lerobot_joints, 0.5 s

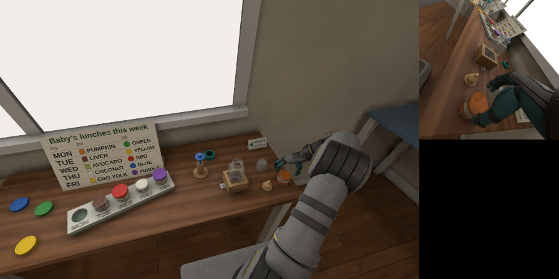R joints 52 45 1 79 34 75 -126, 402 -282 72, 0 0 -100, 50 87 0, 62, tips 13 2 104, 20 77 105, 6 77 105. Torso joints 501. Base. Camera 20 138 699, 71 -17 -69, -24 -97 0
{"j1.pos": 52.4, "j2.pos": 44.6, "j3.pos": 1.2, "j4.pos": 79.1, "j5.pos": 34.3, "j6.pos": 74.7, "j7.pos": -126.3, "grip.pos": 77, "thumb_x.pos": 12.6, "thumb_y.pos": 1.8, "thumb_z.pos": 104.4, "index_x.pos": 19.9, "index_y.pos": 77.0, "index_z.pos": 105.4, "middle_x.pos": 5.8, "middle_y.pos": 76.5, "middle_z.pos": 105.1, "t1.pos": 501.2, "forward.pos": 0.0, "left.pos": 0.0, "turn_left.pos": 0.0}

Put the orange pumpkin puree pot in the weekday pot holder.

{"j1.pos": 52.6, "j2.pos": 47.3, "j3.pos": 1.4, "j4.pos": 79.0, "j5.pos": 34.5, "j6.pos": 72.5, "j7.pos": -127.7, "grip.pos": 70, "thumb_x.pos": 12.7, "thumb_y.pos": 4.4, "thumb_z.pos": 104.5, "index_x.pos": 19.9, "index_y.pos": 73.9, "index_z.pos": 105.4, "middle_x.pos": 5.7, "middle_y.pos": 74.2, "middle_z.pos": 105.1, "t1.pos": 501.3, "forward.pos": 0.2, "left.pos": -0.2, "turn_left.pos": 0.0}
